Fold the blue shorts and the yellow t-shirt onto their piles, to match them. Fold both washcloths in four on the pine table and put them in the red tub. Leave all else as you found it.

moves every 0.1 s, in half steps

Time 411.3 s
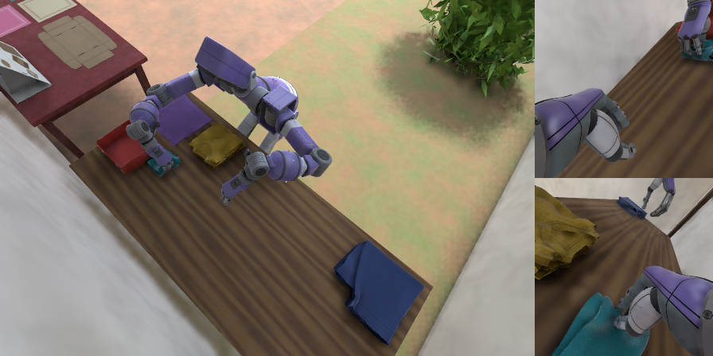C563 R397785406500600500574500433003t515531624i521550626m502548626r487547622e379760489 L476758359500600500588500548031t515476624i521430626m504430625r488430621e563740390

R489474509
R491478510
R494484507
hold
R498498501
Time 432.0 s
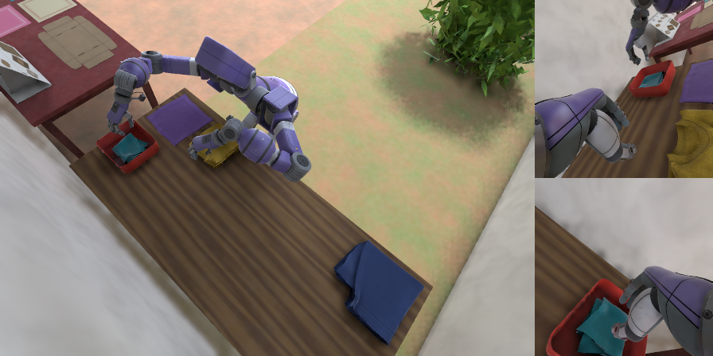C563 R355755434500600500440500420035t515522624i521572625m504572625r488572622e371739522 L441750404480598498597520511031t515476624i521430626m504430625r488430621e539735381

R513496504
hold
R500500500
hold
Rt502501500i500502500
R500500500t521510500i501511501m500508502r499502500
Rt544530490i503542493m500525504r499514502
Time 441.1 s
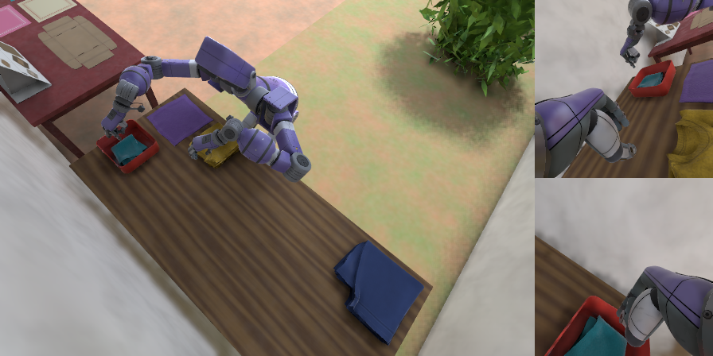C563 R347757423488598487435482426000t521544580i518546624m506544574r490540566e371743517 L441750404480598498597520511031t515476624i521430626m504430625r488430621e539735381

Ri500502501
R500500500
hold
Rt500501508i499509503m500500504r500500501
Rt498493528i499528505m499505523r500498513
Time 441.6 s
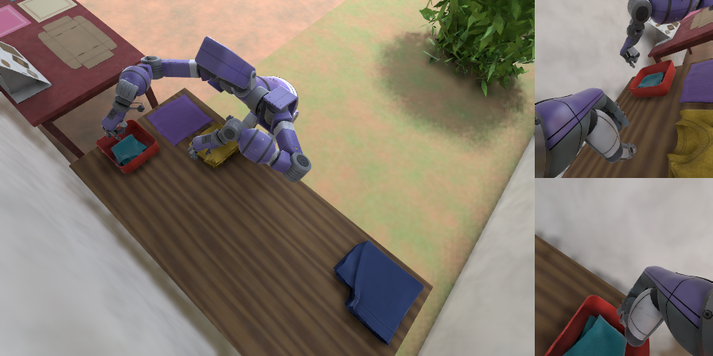C563 R347757423489599488435483426000t521544584i517551626m506543577r490540567e371743517 L441750404480598498597520511031t515476624i521430626m504430625r488430621e539735381

Rt496470542i501541503m498528543r499507537
Rt494446534i503548498m498551544r497544553
Rt496451516i503533496m499551527r498562542
Rt498472502i503521496m500537509r499553518
Rt500489498m500519501r500524501
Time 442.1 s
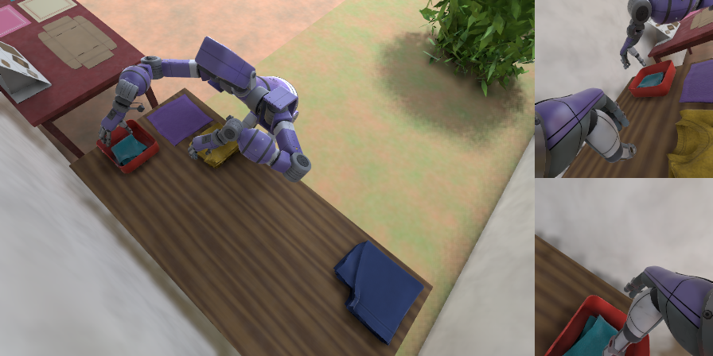C563 R347757423489599487435483426096t515490624i520603625m504601626r488597623e371743517 L441750404480598498597520511031t515476624i521430626m504430625r488430621e539735381

Rr500513498
Rm500503499
B497497500
B493493499
B487488498
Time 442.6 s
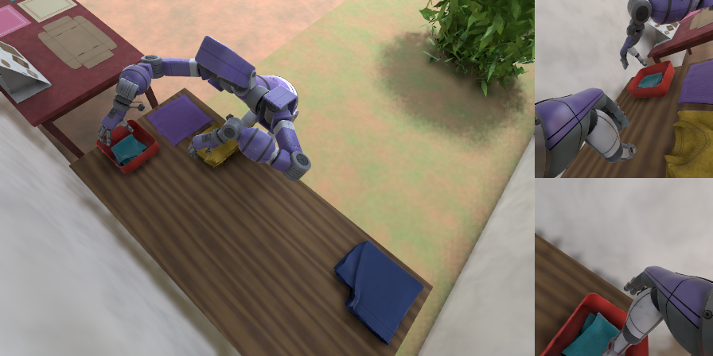C563 R347757426489599488435483426096t515488623i521604625m504606625r488606622e370743519 L440750406480598498597520511031t515476624i521430626m504430625r488430621e539735383

B482483498
B477478497
B472474497
B469471496
B466468496
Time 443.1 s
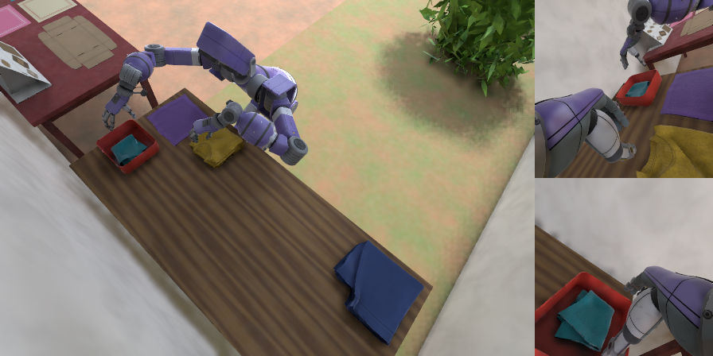C563 R346757447489599488434483427096t515488623i521604625m504606625r488606622e370743538 L439750427480598498597520510031t515476624i521430626m504430625r488430621e537735400

B464467496
B462465495
B462464495
B461463495
B461464496
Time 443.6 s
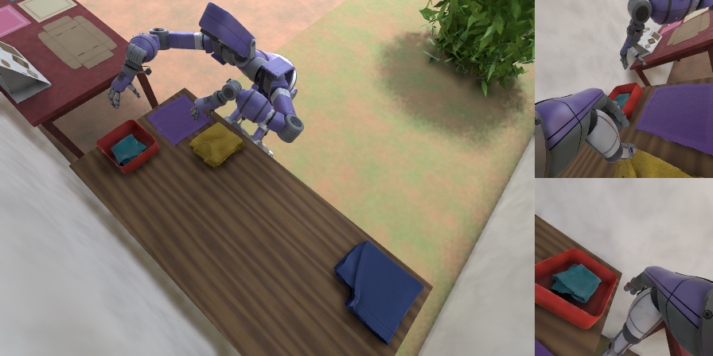C563 R344757479489599488432483428096t515488623i521604625m504606625r488606622e370743569 L437750457480598499598520508031t515476624i521430626m504430625r488430621e535735428

B462465496
B465467496
B468470496
B472474496
B475477497
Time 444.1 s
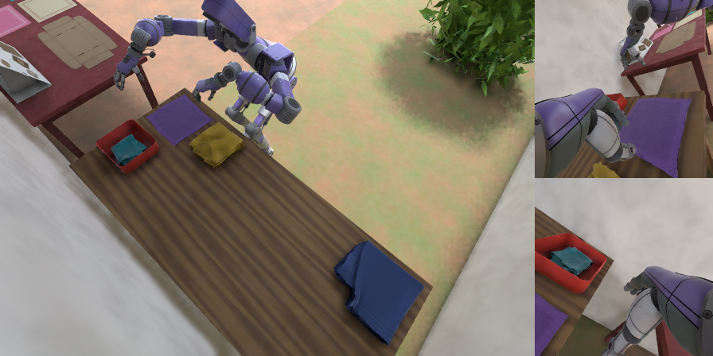C563 R343757506488599488431483429096t515488623i521604625m504606625r488606622e371743596 L436750482480598499598520506031t515476624i521430626m504430625r488430621e533735453

B479481497
B485486498
B490490499
B495495500
hold
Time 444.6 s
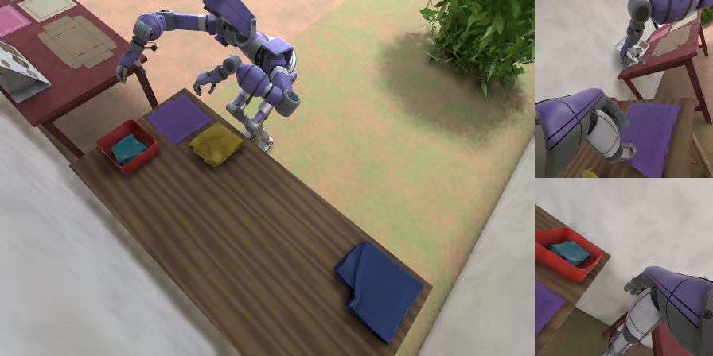C563 R343757515488599488431483430096t515488623i521604625m504606625r488606622e371743607 L435750491480598499598520506031t515476624i521430626m504430625r488430621e533735463

hold
hold
hold
hold
hold
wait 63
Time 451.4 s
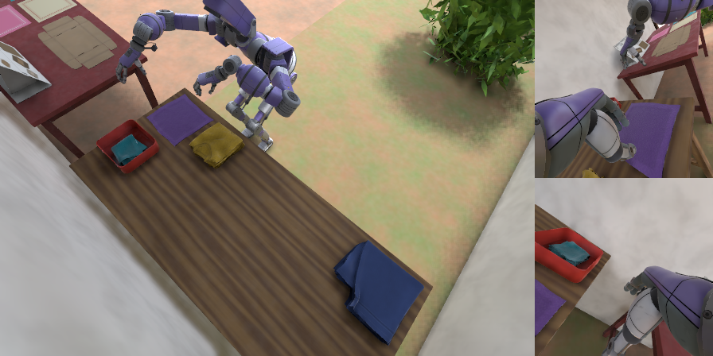C563 R343757515488599488431483430096t515488623i521604625m504606625r488606622e371743607 L435750491480598499598520506031t515476624i521430626m504430625r488430621e533735463

R503504490t500505501i500499500m500499500r500499500 L486502485501494498500t500501500i500499500m500499500r500499500
R506506479502498499500t500511501i500494500m500493500r500494500 L469504470501486496500t500502500i500498500m500498500r500498500
R510512467503498497500t500516501i500489500m500488500r500489500 L454510457502480494500
R511516462503498497500t499514500m500488500r500489499 L446514449502476494500
R514520458503498497500t499513500i500490499m500488500r500490499 L443518446500474494500
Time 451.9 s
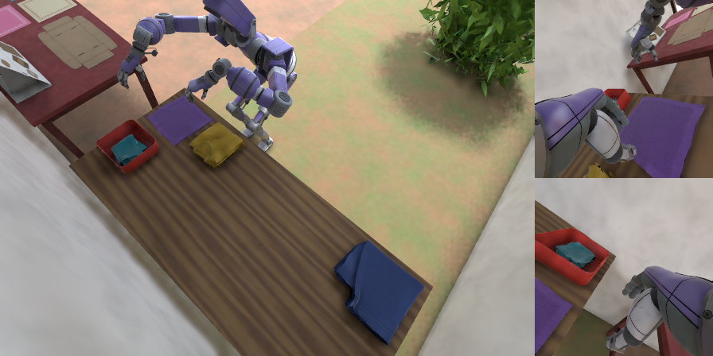C563 R346760507491599490432486428073t515505624i521592625m504594625r488595622e371743601 L425753480485599498596515522035t515478624i521428626m504428625r488428621e524735462

R514520458503496497500t500513500i500488500m500488500r500489500 L443520446500474494500e448492499
R514522460503496497500t500514500i500487500m500488500r500487500 L447524447502474494500
R515522463503498497500t500512500i500487500m500488500r500488500 L449524447500474494500
R516524461503498497500t500503500i500490500m500488500r500488500 L449530447500474494500
R515526463505498497500t500501500i500495500m500495500r500495500 L450530450502474494500
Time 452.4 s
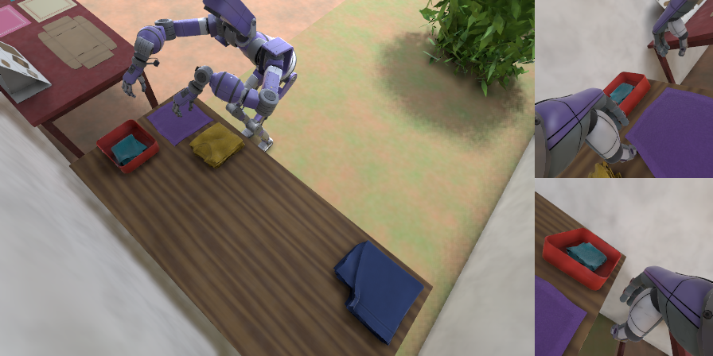C563 R350766497494600493433491426040t515519624i521574625m504575625r488577622e373745590 L411760466492600497589508545035t515478624i521428626m504428625r488428621e509735462

R515528465505498497500t500501500i500497500m500495500r500495500 L454534451501478496500
R517530465503500497500t500503500m500500499r500497500 L454540451501482496500
R517532465503500497500t501512498i500493499m500497499 L455546453501484496500e453512509
R517534465505500497500t500499500i500501500m500500501e510504467 L455550453503484497500e454510514
R516538467506500495500t500507499i500496500m500497500 L457556454503484497500
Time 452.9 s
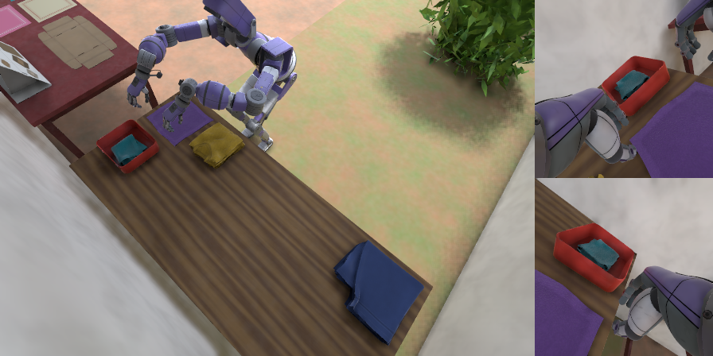C563 R354775487498600498433497425032t515525624i521570625m504573625r488573621e375747581 L399772453498600499580503559035t515478624i521428626m504428625r488428621e495738465

R515536469503500497500t500495501i500503501m500500501 L461556457501484496500
R511532476503500497500 L470546468501486496500
R509522484 L479532479501490498500
R504510493t500498500 L491518489
R502502499
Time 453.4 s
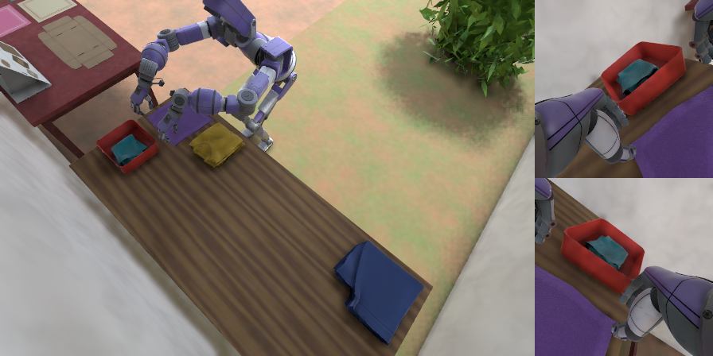C563 R357781483500600500433500425035t515522624i521572626m504572626r488573621e378749575 L393781447500600500575500566035t515478624i521428626m504428625r488428621e486742468

R500500500
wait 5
L498498499
hold
hold
hold
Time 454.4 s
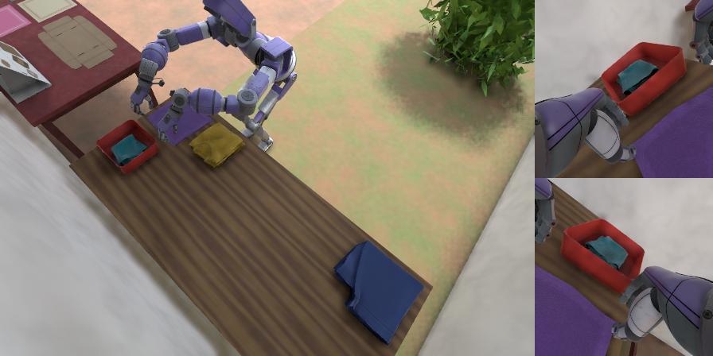C563 R357781483500600500433500425036t515521624i521572626m504572626r488573621e378749575 L393781447500600500575500566035t515478624i521428626m504428625r488428621e486742468

R500512500 L501512498
R500526500 L501526498
R500540500 L501540498
R498546499 L503546497502500501500
R498538499 L503540497
